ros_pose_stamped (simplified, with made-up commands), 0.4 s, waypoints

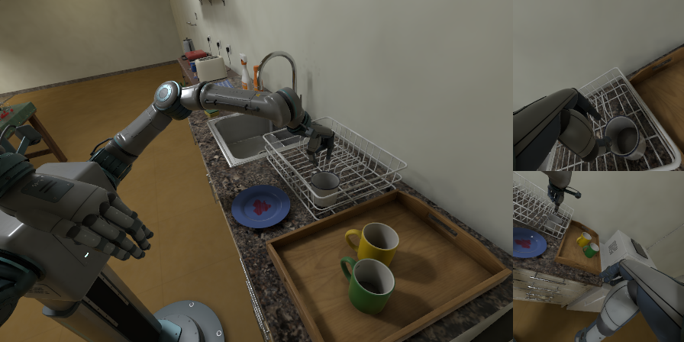R 353 -133 314, 0 1 -100, 100 4 0, 93, tips 15 -10 122, 21 103 119, 4 105 123, -13 105 119, -28 101 98. L 720 253 179, 8 -4 -100, -78 -62 -4, 16, tips 15 -23 122, 15 -72 123, 6 -36 86, -9 -31 78, -18 -32 70. Camera 633 -332 593, -15 78 -61, 99 11 -11
right_pose: {position: {x: 0.3534, y: -0.1326, z: 0.3136}, orientation: {x: -0.692, y: -0.722, z: -0.001, w: 0.003}}
right_gripper: {position: 0.0931}
right_thumb: {thumb_x: 0.0148, thumb_y: -0.0097, thumb_z: 0.1220}
right_index: {index_x: 0.0213, index_y: 0.1034, index_z: 0.1191}
right_middle: {middle_x: 0.0039, middle_y: 0.1051, middle_z: 0.1229}
right_ring: {ring_x: -0.0125, ring_y: 0.1054, ring_z: 0.1195}
right_little: {little_x: -0.0284, little_y: 0.1015, little_z: 0.0984}
left_pose: {position: {x: 0.7203, y: 0.2532, z: 0.1794}, orientation: {x: -0.899, y: 0.435, z: -0.045, w: 0.002}}
left_gripper: {position: 0.0161}
left_thumb: {thumb_x: 0.0149, thumb_y: -0.0229, thumb_z: 0.1221}
left_index: {index_x: 0.0152, index_y: -0.0718, index_z: 0.1229}
left_middle: {middle_x: 0.0064, middle_y: -0.0363, middle_z: 0.0865}
left_ring: {ring_x: -0.0090, ring_y: -0.0312, ring_z: 0.0783}
left_little: {little_x: -0.0181, little_y: -0.0319, little_z: 0.0700}

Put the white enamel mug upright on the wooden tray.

right_pose: {position: {x: 0.3535, y: -0.1328, z: 0.3136}, orientation: {x: -0.692, y: -0.722, z: 0.000, w: 0.003}}
left_pose: {position: {x: 0.7090, y: 0.2992, z: 0.1734}, orientation: {x: -0.857, y: 0.513, z: 0.044, w: 0.034}}
left_gripper: {position: 0.0164}
left_thumb: {thumb_x: 0.0150, thumb_y: -0.0228, thumb_z: 0.1221}
left_index: {index_x: 0.0151, index_y: -0.0713, index_z: 0.1229}
left_middle: {middle_x: 0.0063, middle_y: -0.0363, middle_z: 0.0866}
left_ring: {ring_x: -0.0091, ring_y: -0.0310, ring_z: 0.0774}
left_little: {little_x: -0.0177, little_y: -0.0323, little_z: 0.0704}
